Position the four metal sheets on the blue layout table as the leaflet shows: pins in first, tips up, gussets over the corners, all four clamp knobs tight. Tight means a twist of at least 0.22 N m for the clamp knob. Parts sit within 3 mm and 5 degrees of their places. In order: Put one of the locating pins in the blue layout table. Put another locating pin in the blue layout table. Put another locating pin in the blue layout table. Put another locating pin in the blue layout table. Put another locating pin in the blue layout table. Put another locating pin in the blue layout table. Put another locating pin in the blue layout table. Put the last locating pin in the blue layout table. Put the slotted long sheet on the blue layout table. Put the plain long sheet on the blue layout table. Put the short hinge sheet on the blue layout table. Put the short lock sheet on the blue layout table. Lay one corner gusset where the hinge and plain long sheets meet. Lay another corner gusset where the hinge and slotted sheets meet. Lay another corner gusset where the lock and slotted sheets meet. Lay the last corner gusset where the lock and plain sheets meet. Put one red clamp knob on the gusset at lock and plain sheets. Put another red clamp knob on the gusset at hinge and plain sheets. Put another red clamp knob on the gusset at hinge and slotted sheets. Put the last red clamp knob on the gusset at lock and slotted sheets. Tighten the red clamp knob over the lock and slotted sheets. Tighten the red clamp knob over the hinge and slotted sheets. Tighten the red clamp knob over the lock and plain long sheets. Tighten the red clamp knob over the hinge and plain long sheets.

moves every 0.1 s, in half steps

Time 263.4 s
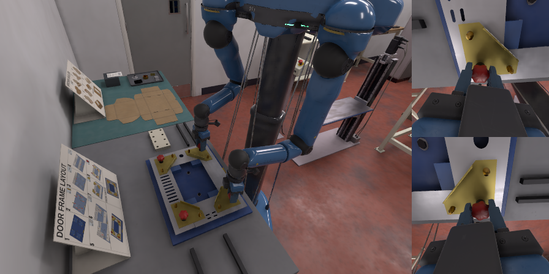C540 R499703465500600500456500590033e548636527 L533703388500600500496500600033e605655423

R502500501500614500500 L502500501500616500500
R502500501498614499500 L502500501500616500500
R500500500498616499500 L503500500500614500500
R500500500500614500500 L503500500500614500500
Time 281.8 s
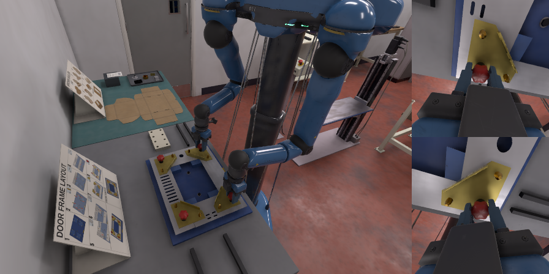C540 R499704465500600500429500570033e548636528 L534704388500600500464500593033e605655423

R500500500498616499500 L502500501501616498500
R500500500498616499500 L502500501501614498500
R500500500498614499500 L502500501501614498500
R500500500498614499500 L503500500501614498500
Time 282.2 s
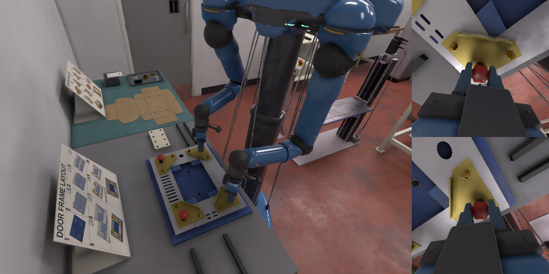C540 R499704465500600500509500600033e548636527 L534704388500600499549500587033e605655423

R500500500500614500500 L503500500501616498500
R500500500500614500500 L503500500501616498500
R499500502500616500500 L503500500501614498500
R499500502500616500500 L503500500501614498500
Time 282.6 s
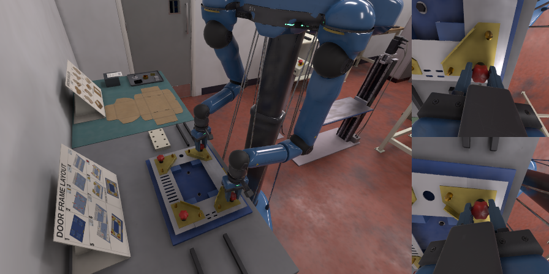C540 R499704465500600500583500556033e548636527 L534704388500600500598500517033e605655423

R499500502500614500500 L501500498501616498500
R499500502500614500500 L501500498500616497500
R499500502500612500514 L500500500498610499514
R499500502500590500513 L500500500498590499513
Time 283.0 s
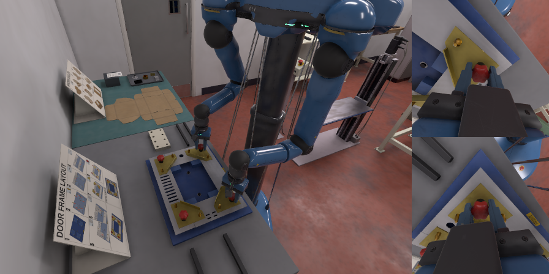C540 R499704465500600499597500475033e549636527 L534704388500600500578500438033e605655423

R502500501501558498500 L500498500498558499500
R502500501501500498500 L500498500498500499500
R500500500500444500500 L500500500500444500500
R500500500500412500500 L500500500500410500500
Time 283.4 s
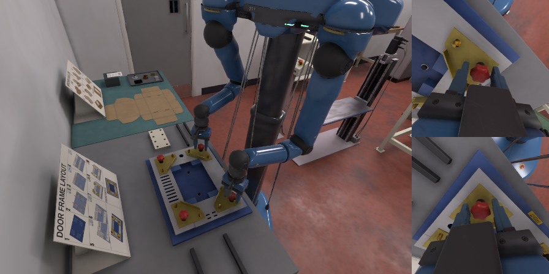C540 R499704465500600500599500488046e549636527 L534704388500600500586500449046e605655423

R500498500500398500500 L500500500500396500500
R500498500500394500500 L500500500500392500500
R500500500500392500500 L500500500500390500500
R500500500500392500500 L500500500500390500500
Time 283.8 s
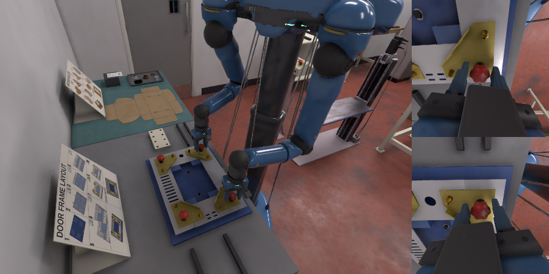C540 R499704465500600500576500564046e548636527 L534704388500600500596500529046e605655423

R500500500500392500500 L500498500500390500500
R500500500500394500500 L500498500500392500500
R500500500500394500500 L500500500500392500500
R500500500500392500500 L500500500500390500500
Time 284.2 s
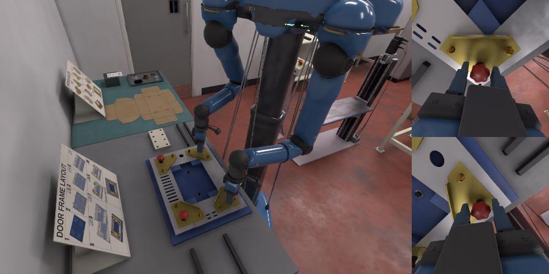C540 R499704465500600500504500600046e548636527 L534704388500600500542500591046e605655423

R500500500500392500500 L500500500500390500500
R500500500500394500500 L500500500500392500500
R500498500500394500500 L500500500500392500500
R500498500500392500500 L500498500500390500500
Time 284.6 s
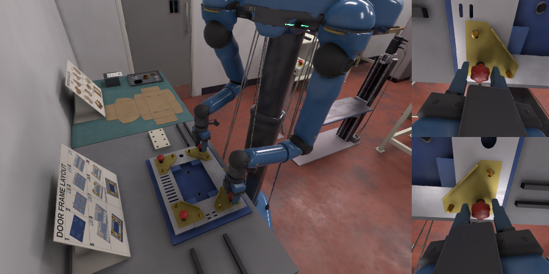C540 R499704465500600500430500571046e548636527 L534704388500600500460500592046e605655423

R500500500500392500500 L500498500500390500500
R500500500500394500500 L500500500500392500500
R500500500500394500500 L500500500500392500500
R500500500500392500500 L500500500500390500500
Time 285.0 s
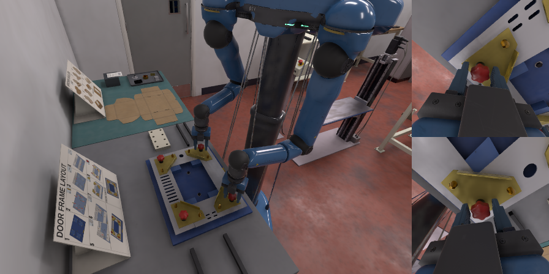C540 R499704465500600500400500496046e549636527 L534704388500600500405500531046e605655423

R500500500500392500500 L500500500500390500500
R500500500500394500500 L500500500500392500500
R499498502500396500481 L500500500500392500500
R499498502500416500500 L500500500500390500500
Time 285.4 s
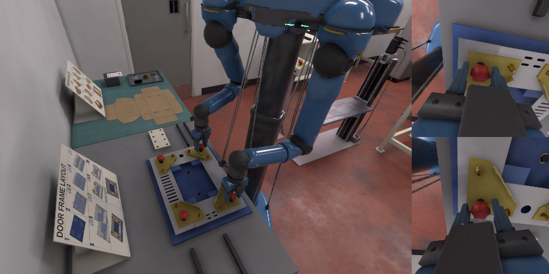C540 R499704466501600500433500426046e549636527 L534704388501600500413501450046e605655423

R500500500499440502500 L500498500499394502481
R500500500499468502500 L500498500497414500500
R500500500500490500500 L502500501500440500500
L500500500500468500500
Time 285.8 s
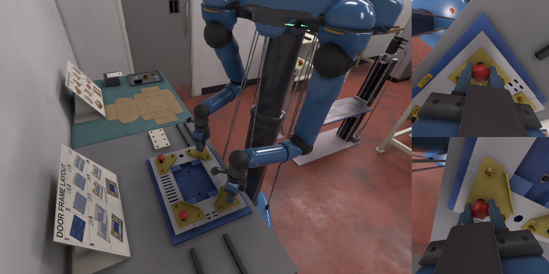C540 R499704465500600500449500414033e549636527 L534704388500600500455500411034e605655423

hold
hold
hold
hold
R500500500500536500500 L500500500500536500500
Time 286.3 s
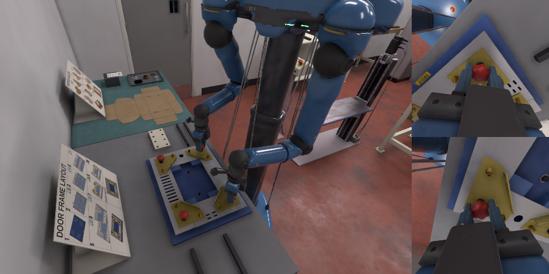C540 R499704465500600500446500416033e549636527 L534704388500600500453500412033e605655423

R500500500500572500500 L500500500500574500500
R500500500500594500500 L500500500501596498500
R500500500500604500500 L500500500501608498500
R500500500500608500500 L500500500501614498500
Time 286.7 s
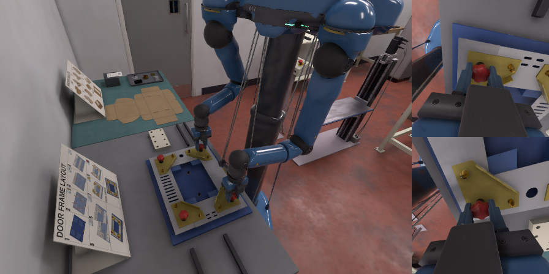C540 R499704466500600500403500474033e549636527 L534704388500600499405500469033e605655423

R500500500500610500500 L500500500501614498500
R500500500500610500500 L500500500501614498500
R500500500500610500500 L500500500501614498500
R498500499500610500500 L500500500501614498500
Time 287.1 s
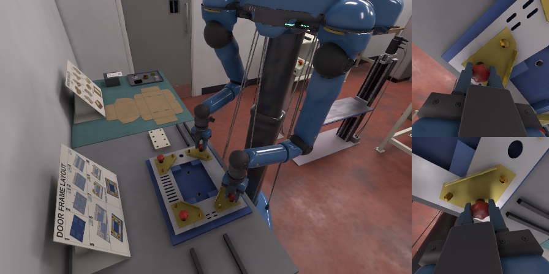C540 R499704466500600500417500555033e549636527 L534704388500600500415500553033e605655423

R498500499500610500500 L500500500501614498500
R498500499500610500500 L500500500498614499500
R498500499500610500500 L500500500500614500500
R498500499498610499500 L500500500500614500500
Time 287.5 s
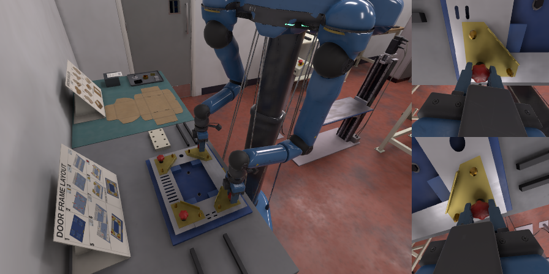C540 R499704465500600500486500599033e548636528 L534704388500600500487500599033e605655423

R498500499498610499500 L500500500500614500500
R497500500500610500500 L500500500500612500500
R499500502500608500500 L500500500500614500500
R500500500500590500500 L500500500500614500500
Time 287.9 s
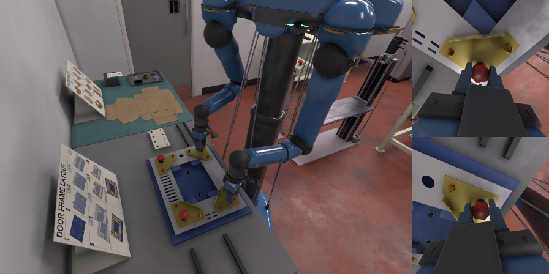C540 R499704465500600500561500579034e549636527 L534704388500600500567500574034e605655423

R500500500500566500504 L500500500500610500500
R500500500500536500500 L500500500500592500500
R500500500500514500500 L500500500500568500500
L500500500500538500500
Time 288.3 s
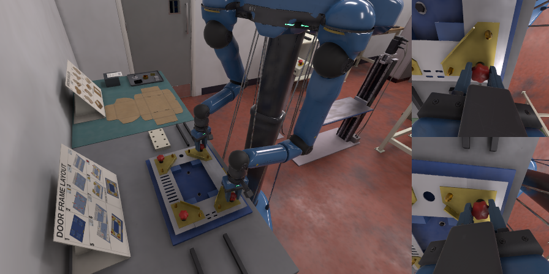C540 R499704465500600500577500564033e549636527 L534704388500600500597500524034e605655423

L500500500500516500500
hold
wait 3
R500498500500502500517 L500498500500502500517
hold
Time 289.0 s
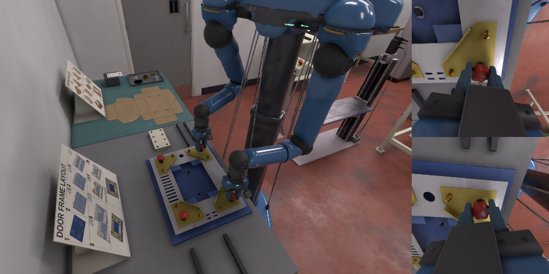C540 R499704465500600500577500564033e549636527 L534704388500600500598500521033e605655423

R500496500 L500496500
hold
hold
R500496500 L500494500
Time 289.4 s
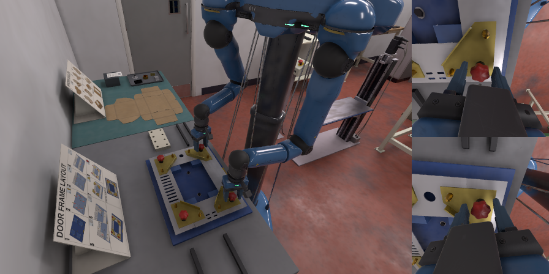C540 R499704466500600500577500563050e549636527 L534704388500600500598500521050e605655423

R500484500 L500478500
R498470499 L502460501
R497452495 L512436507499500502500
R491438490 L525418513496500505500
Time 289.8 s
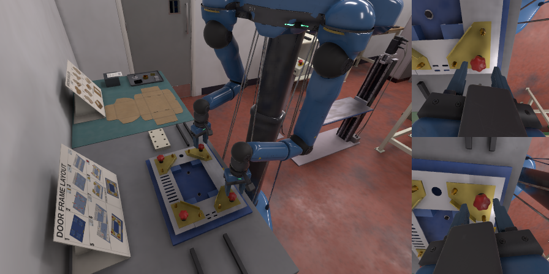C540 R498695465500600500577500563050e549636527 L535692389499600499598501521050e605655423

R482436477 L541414519495500512500
R474442468 L552420525493500518500
R476456470 L545440521492500516500
R482472477 L530462514494500511500
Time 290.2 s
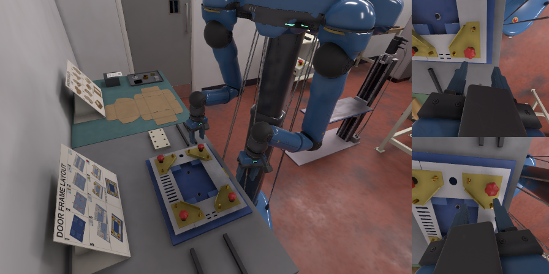C540 R493684459500600500577500563050e543642520 L545677393487599493597514520050e616654429

R491488490 L515482507
hold
L500500500
hold
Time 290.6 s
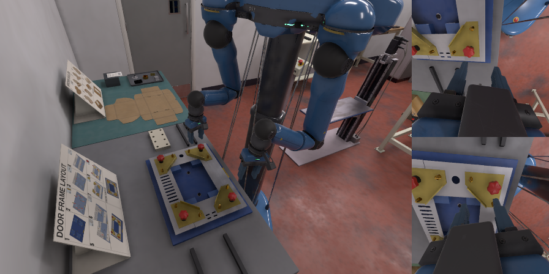C540 R492683458500600500577500563050e541644518 L546676394486599493597515520050e618653430

hold
hold
hold
hold
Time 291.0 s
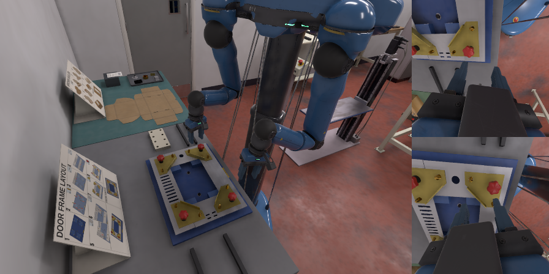C540 R492683458500600500577500563050e541644518 L546676394486599493597515520050e618653430

hold
hold
hold
hold
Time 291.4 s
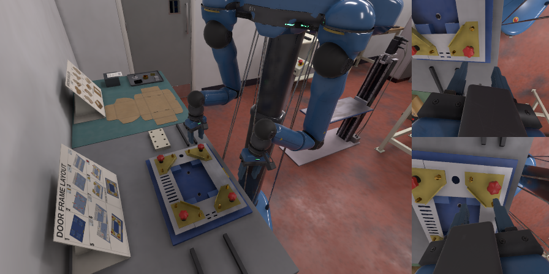C540 R492683458500600500577500563050e541644518 L546676394486599493597515520050e618653430

hold
hold
hold
hold
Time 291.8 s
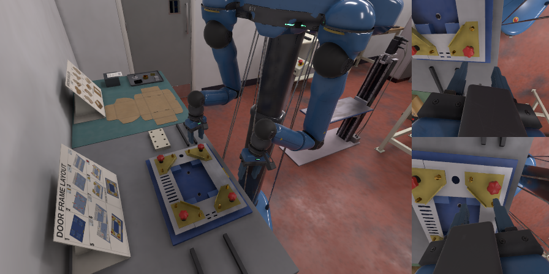C540 R492683458500600500577500563050e541644518 L546676394486599493597515520050e618653430

done
